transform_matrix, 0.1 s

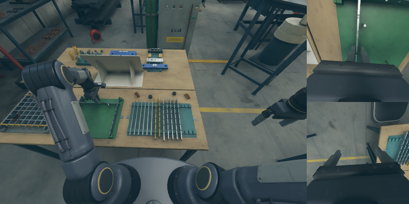R 294 -488 259, 0 0 -100, 0 100 0, 110. L 532 397 73, 0 0 -100, -100 3 0, 17. Base. Camera 46 2 722, 60 2 -80, 3 -100 0
right matrix: -1.000 0.000 -0.002 0.294 0.000 1.000 0.000 -0.488 0.002 0.000 -1.000 0.259; gripper: 0.110
left matrix: -0.031 -1.000 0.002 0.532 -1.000 0.031 0.000 0.397 0.000 -0.002 -1.000 0.073; gripper: 0.017
base: 0.000 0.000 0.000

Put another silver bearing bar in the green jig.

left matrix: -0.153 -0.988 0.001 0.521 -0.988 0.153 0.000 0.355 0.000 -0.001 -1.000 0.087
